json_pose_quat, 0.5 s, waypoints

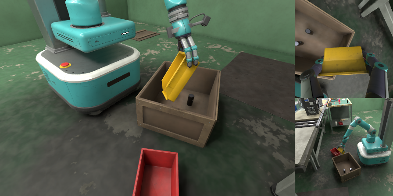R 535 69 331, 41 -4 -91, 68 -66 33, 74, tips 0 -46 122, 10 43 123, -10 43 123. Camera 734 -357 540, -51 58 -63, 75 66 0
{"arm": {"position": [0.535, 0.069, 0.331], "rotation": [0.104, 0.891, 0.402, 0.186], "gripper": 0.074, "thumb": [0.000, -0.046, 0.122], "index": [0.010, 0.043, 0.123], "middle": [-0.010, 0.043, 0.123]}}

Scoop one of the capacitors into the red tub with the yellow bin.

{"arm": {"position": [0.477, 0.230, 0.330], "rotation": [-0.082, 0.842, 0.435, 0.307], "gripper": 0.059, "thumb": [0.000, -0.013, 0.117], "index": [0.010, 0.015, 0.120], "middle": [-0.010, 0.015, 0.120]}}
